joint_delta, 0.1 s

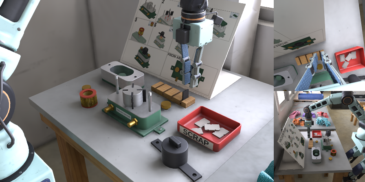R joints -18 41 -37 85 26 63 -21, 584 -61 76, 0 0 -100, -4 -100 1, 17. Torso joints 279. Camera -55 -538 513, 57 64 -51, 73 -68 -5

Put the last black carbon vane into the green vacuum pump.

R504500503504502496494500
